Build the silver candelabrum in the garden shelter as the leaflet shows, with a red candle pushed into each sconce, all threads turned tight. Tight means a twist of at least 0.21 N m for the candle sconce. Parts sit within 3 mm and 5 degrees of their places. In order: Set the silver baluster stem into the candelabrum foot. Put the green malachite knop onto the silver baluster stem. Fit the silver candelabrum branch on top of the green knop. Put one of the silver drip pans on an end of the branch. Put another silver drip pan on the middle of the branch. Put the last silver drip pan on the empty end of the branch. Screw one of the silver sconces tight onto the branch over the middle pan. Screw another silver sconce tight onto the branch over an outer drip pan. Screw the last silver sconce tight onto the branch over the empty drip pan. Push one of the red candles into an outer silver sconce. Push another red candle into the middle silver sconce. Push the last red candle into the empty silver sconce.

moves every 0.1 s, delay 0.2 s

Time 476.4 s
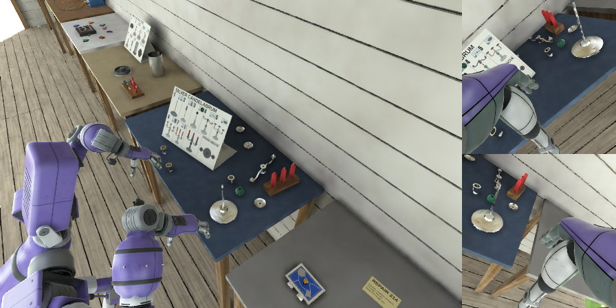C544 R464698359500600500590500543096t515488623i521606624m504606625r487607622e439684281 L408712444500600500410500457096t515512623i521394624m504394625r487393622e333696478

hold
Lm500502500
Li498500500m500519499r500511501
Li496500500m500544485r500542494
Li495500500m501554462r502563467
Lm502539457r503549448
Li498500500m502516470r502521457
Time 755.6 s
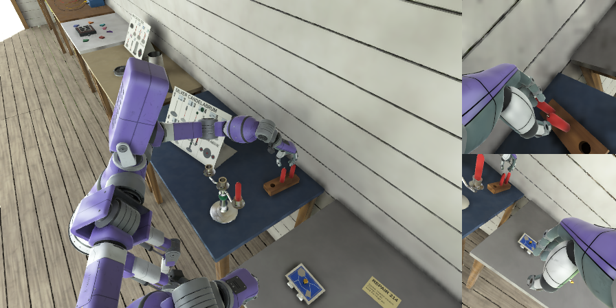C544 R502675306500600499577500564035t514522624i524572625m506572625r490540566e426668279 L559720460500600500402500481035t515478624i524428625m506428625r490460566e472694491

hold
L500500501
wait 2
L500507500
L500515500
L500520499
L500522499
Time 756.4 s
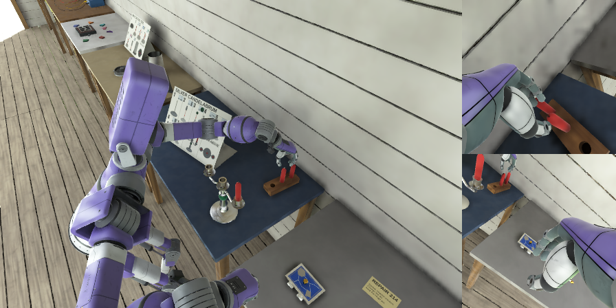C544 R502675306500600499577500564035t514522624i524572625m506572625r490540566e426668279 L559721460500600500402500481035t515478624i524428625m506428625r490460566e472695491

L500523499
L500522500
L500517500
L500513500
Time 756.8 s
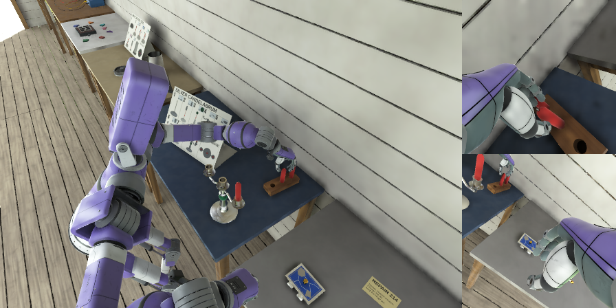C544 R502675306500600499577500564035t514522624i524572625m506572625r490540566e426668279 L559730460500600500402500481035t515478624i524428625m506428625r490460566e470699491

L500507500
hold
hold
hold
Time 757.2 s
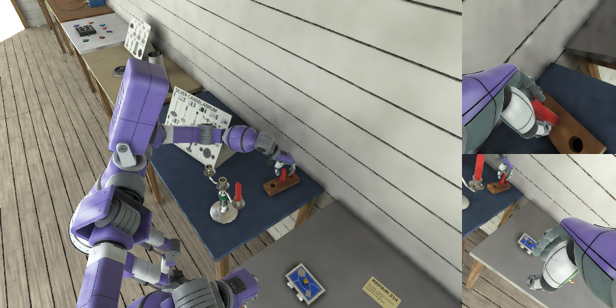C544 R502675306500600499577500564035t514522624i524572625m506572625r490540566e426668279 L559736460500600500402500481035t515478624i524428625m506428625r490460566e469702491

Lt500495500i500505500m500505500
hold
Li500505500m500505500
Lt500496500i500505500m500505500
Lt500496500i500505500m500505500
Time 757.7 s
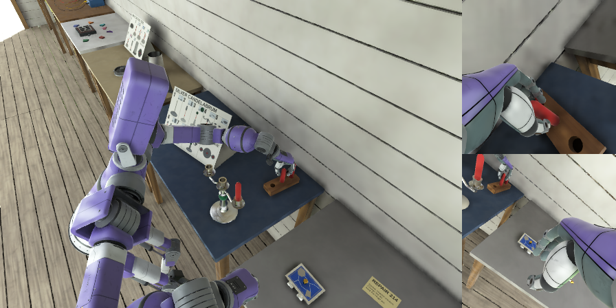C544 R502675306500600499577500564035t514522624i524572625m506572625r490540566e426668279 L559736460500600500402500481027t515474624i524433625m506432625r490460566e469702491

Lt500496500i500506500m500505500
Lt500496500i500506500m500505500
Lt500501500i500506500m500505500
Lt500497499i500502499m500501499
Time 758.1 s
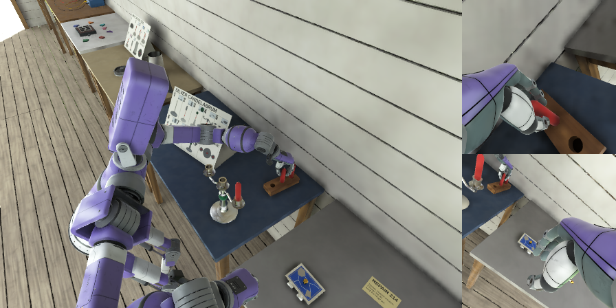C544 R502675306500600499577500564035t514522624i524572625m506572625r490540566e426668279 L559736460500600500402500481017t515470625i524439626m506438626r490460566e469702491

Lt501490497i499503498m500503498r500500498
Lt502483495i499505497m500504497r500500497
Lt502483495i498507498m500506497r500500497
Li498508498m500507497r500500497
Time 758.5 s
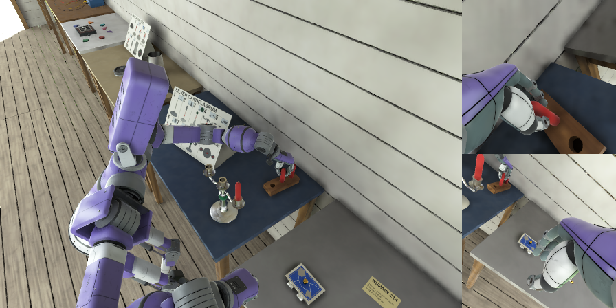C544 R502675306500600499577500564035t514522624i524572625m506572625r490540566e426668279 L559736460500600500402500481015t515470624i524440625m506440625r490460565e469702491

Lr500500497
Lt501486496r500500497
Lr500500497
hold
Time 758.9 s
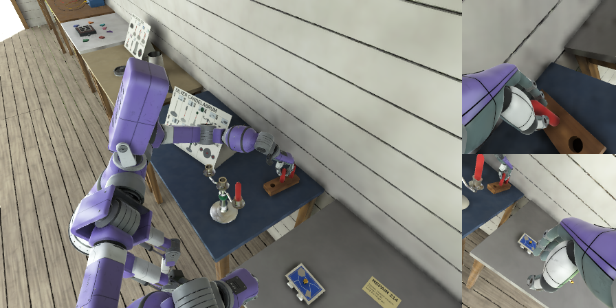C544 R502675306500600499577500564035t514522624i524572625m506572625r490540566e426668279 L559736460500600500402500481014t515469624i524440626m506440625r490460561e469702491

L500494500i499508497r500499497
L500484500
L499471499500501500500
L496460496500504500500r500499499
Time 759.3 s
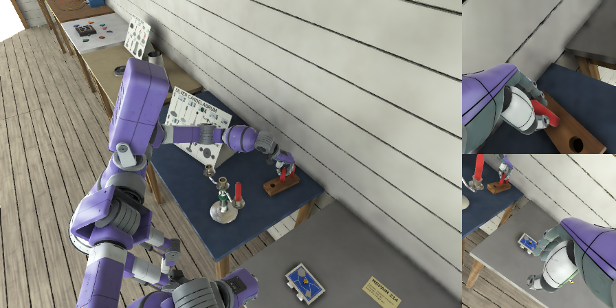C544 R502675306500600499577500564035t514522624i524572625m506572625r490540566e426668279 L559734460500600500402500481014t515469624i524440625m506440625r490459558e469702491

L489454492500509500500
L479455486500515500500
L472458482500518500500e497485514
L467462479500518500500
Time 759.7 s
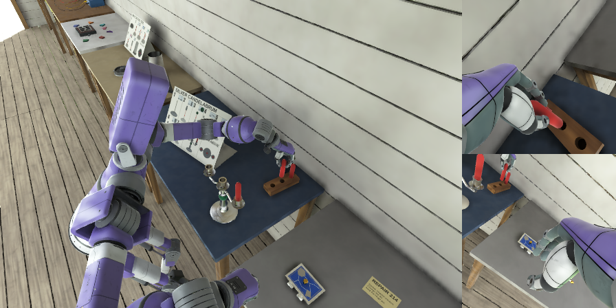C544 R502675306500600500577500564035t514522624i524572625m506572625r490540566e426668279 L556717458501600500400501491014t515469624i524441625m506440625r490458556e471696492

L463466477500518500500
L461469476500519500500
L459472476499519500500
L458474476499519501500
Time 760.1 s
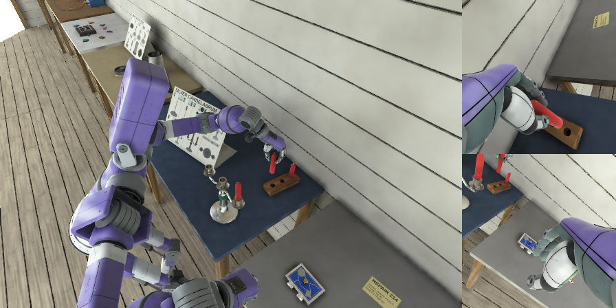C544 R502675306500600500577500564035t514522624i524572625m506572625r490540566e426668279 L541701448502600500402502518014t515469624i524441625m506440625r490458556e470691498

L456475476500519501500
L456477476500519500500
L455478476499519500500
L454480477499519501500e503489500
